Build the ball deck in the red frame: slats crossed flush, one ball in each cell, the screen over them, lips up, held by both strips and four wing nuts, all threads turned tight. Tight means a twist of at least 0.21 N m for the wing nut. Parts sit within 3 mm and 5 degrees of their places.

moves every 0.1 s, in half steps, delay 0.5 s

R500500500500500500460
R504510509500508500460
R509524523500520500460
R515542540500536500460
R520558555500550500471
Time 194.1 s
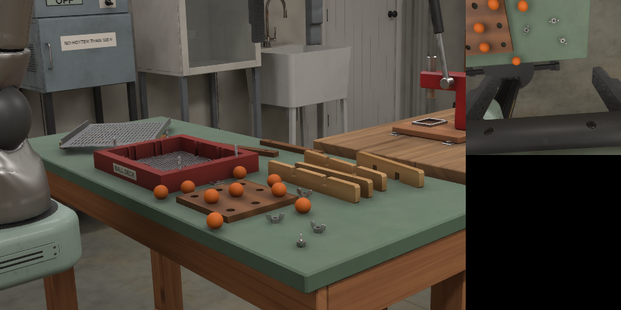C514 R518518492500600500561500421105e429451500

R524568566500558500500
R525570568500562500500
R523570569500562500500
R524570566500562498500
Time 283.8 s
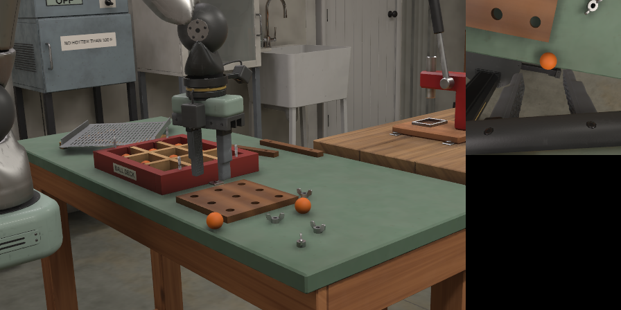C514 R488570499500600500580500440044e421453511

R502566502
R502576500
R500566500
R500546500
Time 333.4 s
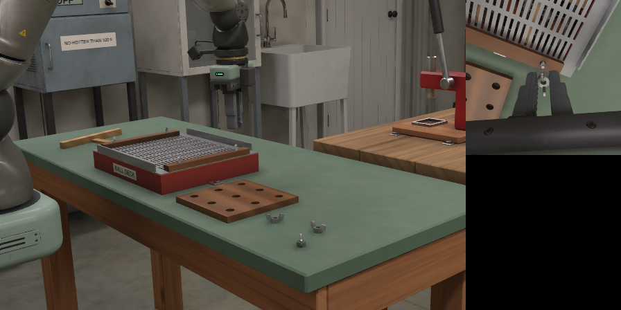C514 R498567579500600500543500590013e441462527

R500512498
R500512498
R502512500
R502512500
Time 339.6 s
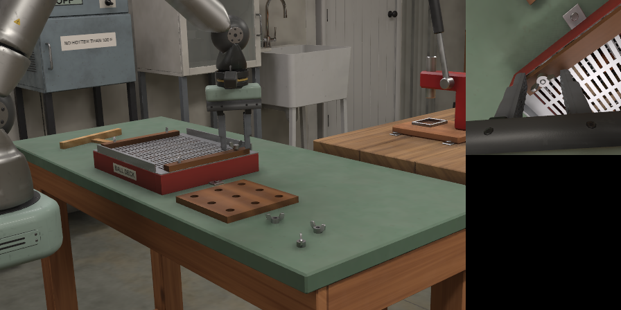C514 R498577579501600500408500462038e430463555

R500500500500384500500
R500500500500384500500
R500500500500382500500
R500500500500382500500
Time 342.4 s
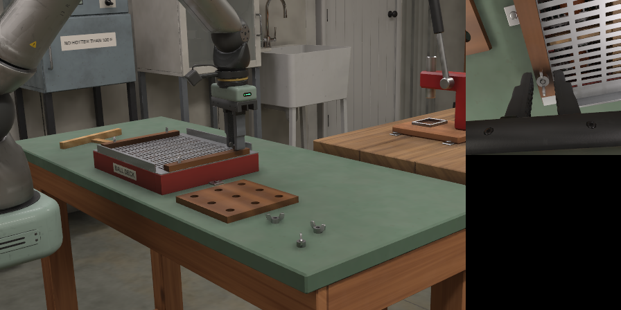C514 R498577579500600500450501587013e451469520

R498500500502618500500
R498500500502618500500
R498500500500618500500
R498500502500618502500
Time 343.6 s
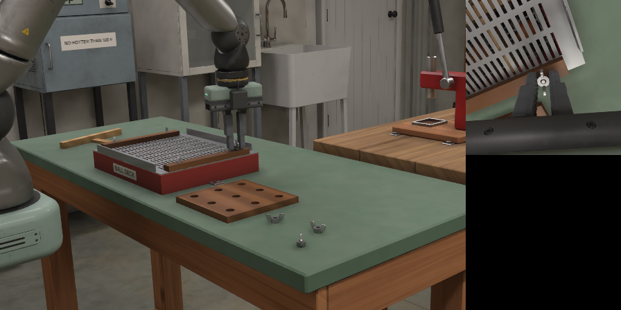C514 R498577579500600500600500509013e441463535

R500500502502618500500
R500500502500618500500
R500500502500618500500
R500502502500618500500
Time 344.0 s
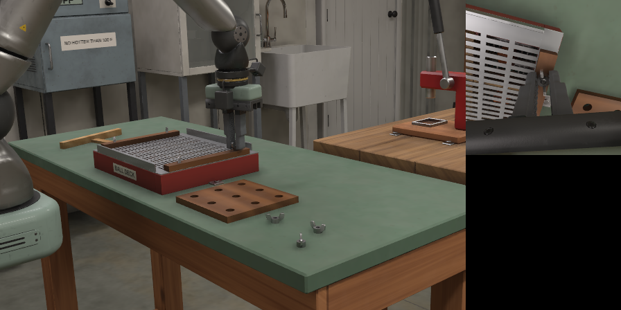C514 R498577579500600499569500427013e438463542

R500502500500618500500
R500502500500618500500
R500502500500618500500
R500502500500618500500
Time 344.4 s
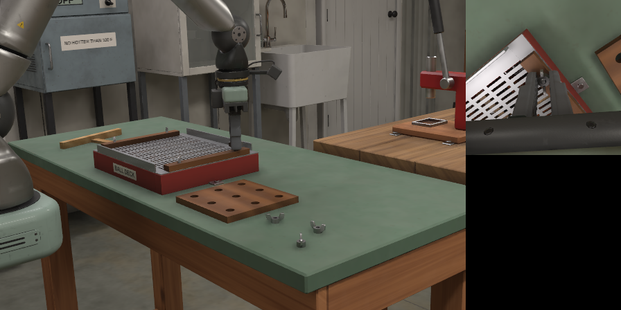C514 R498577579500600500475500403013e434463547

R500502500500618500500
R500502500500618498500
R500502500500618500500e487506523
R500502500500618500500
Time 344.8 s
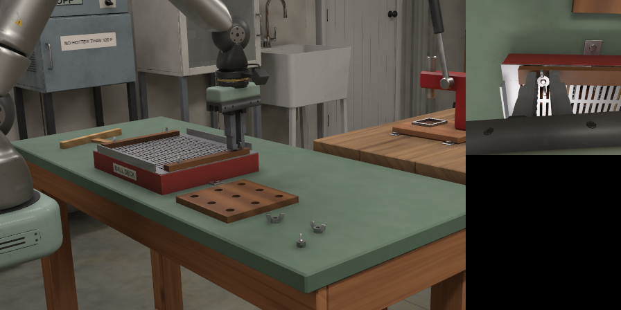C514 R498577579500600500414500449013e431463554

R500502500500618500500
R500502500500598500500
R500502500500554500500
hold
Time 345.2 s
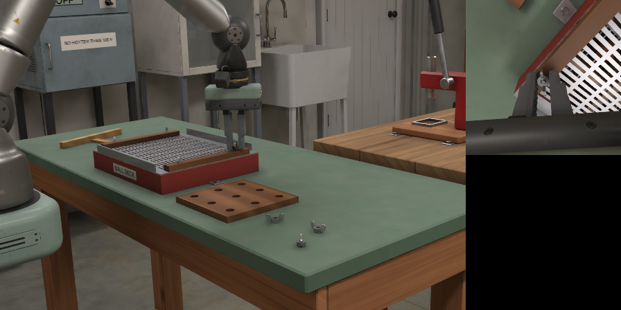C514 R498577579500600500407500536013e428465560

hold
R498500500500500500525
hold
R500500500
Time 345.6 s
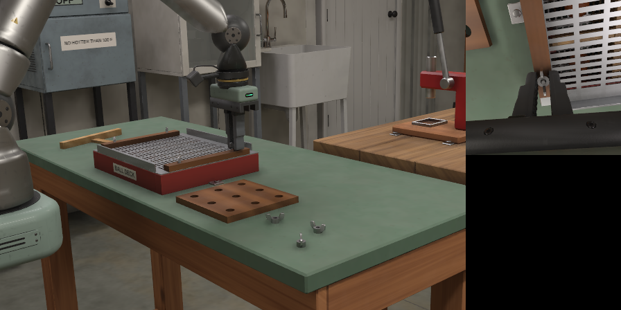C514 R498577579500600500450500587013e426466565

hold
R502500500498496500500
R500500500498458500500
R500500500500412500500
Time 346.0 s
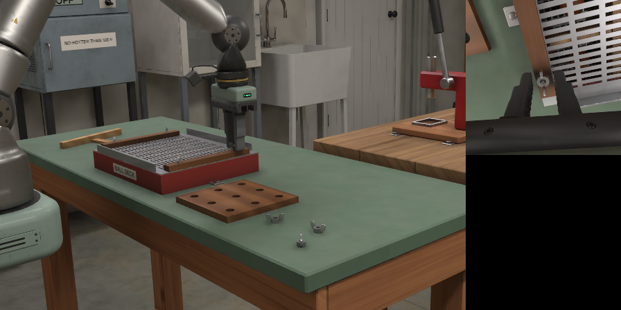C514 R498577579500600500451500587038e425466565

R500500500502388500500
R500500500500384500500
R500500500500382500500
R500500500500382500500
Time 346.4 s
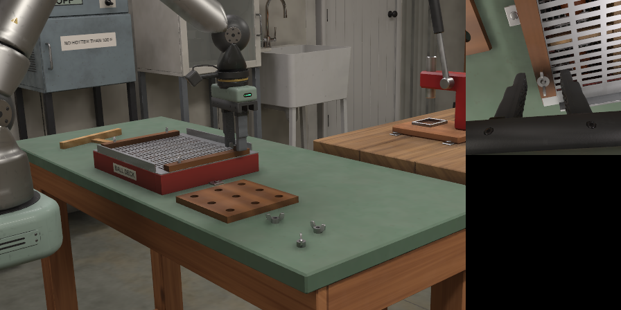C514 R498578579500600500440500580038e426466564

R500500500500382500500
R500498500500382500500
R500500500500382500500
R500500500500382500500
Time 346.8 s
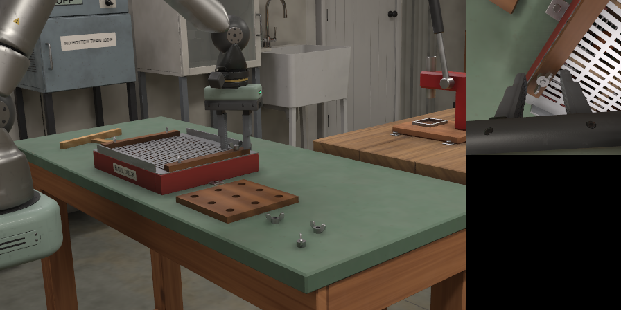C514 R498578579500600500400500494038e429464557

R500500500500382500500
R500500500500384500500
R500500500500384500500
R500498500498382500500
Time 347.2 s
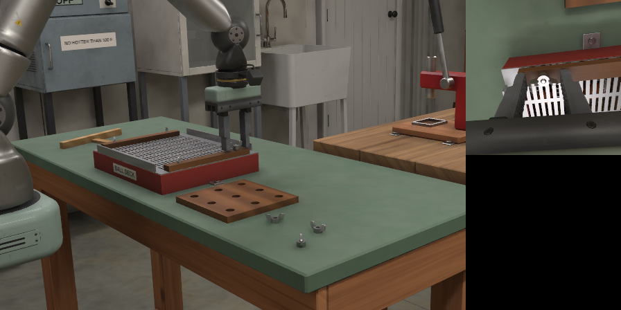C514 R498577579501600500434500425038e432463551

R500498500498382500500
R500500500500382500500
R500500500500382500500
R500500500500382500500
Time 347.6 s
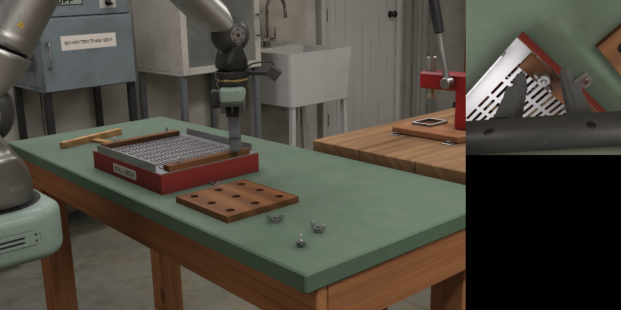C514 R498578579500600500517500401038e435463545

R500500500500382500500
R500500498500384500500
R500500500500384500500e522508467
R500502500500382500500
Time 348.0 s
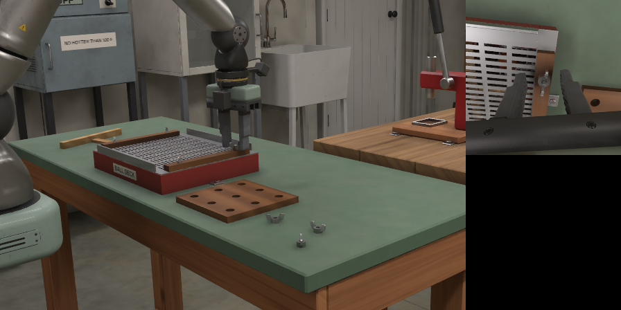C514 R498577579500600500588500452038e438463540

R500500500500382500500
R500500500500382500500
R500500500500384500500
R500500500500384500500
